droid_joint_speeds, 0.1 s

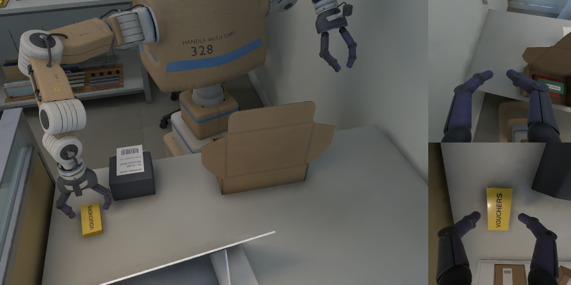R joints 122 60 -137 77 -71 18 24, 387 -543 48, 0 0 -100, 16 99 0, 70, tips 0 -44 146, 0 43 147. L joints 151 28 -111 124 -70 5 -86, 448 198 304, 65 -1 -76, -1 -100 0, 24, tips 0 21 146, 0 -20 147. Torso joints 382. Base. Camera 1083 -511 832, -66 33 -67, 46 89 -2

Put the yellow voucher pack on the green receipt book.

[-0.22, 0.03, 0.10, 0.01, 0.12, -0.09, 0.03, 0.44, 0.000, 0.000, 0.000, 0.000, 0.000, 0.000, 0.04, 0.01, 0.02, -0.02, -0.01, 0.05, -0.03, 0.81, 0.000, 0.000, 0.000, 0.000, 0.000, 0.000, -0.017, 0.000, 0.000, 0.00]
